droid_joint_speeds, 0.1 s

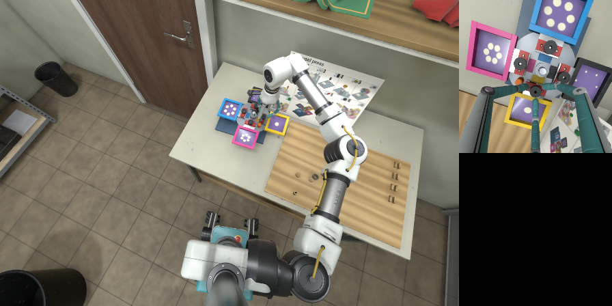R joints 97 23 -81 63 -94 98 -118, 677 -77 108, 0 0 -100, 92 -39 0, 34, tips 0 -24 199, 20 11 199, -20 12 199. Torso joints 261. Base. Camera 137 3 958, 35 6 -93, 16 -99 0

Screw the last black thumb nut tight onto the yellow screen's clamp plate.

[-0.01, 0.00, -0.03, -0.01, 0.03, -0.03, -2.23, 0.81, 0.000, 0.000, 0.000, 0.000, 0.000, 0.000, 0.000, 0.000, 0.000, 0.000, 0.000, 0.000, 0.00]
